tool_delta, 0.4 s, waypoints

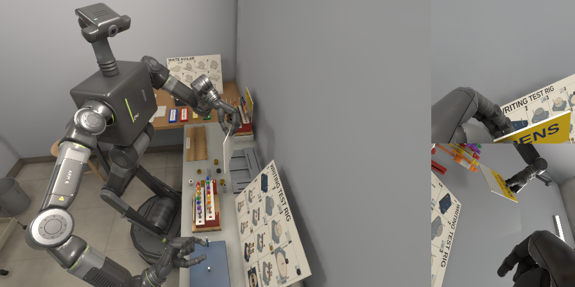R -71 694 285, 99 -16 -4, -3 -42 91, 9, tips 15 30 124, 16 64 125, 6 44 74, -10 41 66, -21 39 60. L 31 554 672, 4 79 -61, -96 20 19, 0, tips 15 -39 124, 24 -53 125, 6 -52 125, -10 -42 56, -22 -42 51. Base. Camera 928, -3 67 74, 100 4 0

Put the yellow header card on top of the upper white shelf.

R500500500500500500501t500500500i499500500m500500500r500500500l500500500 L563542550504488487500t501490497i499504498m499504498r500501501l500500500 B500500500
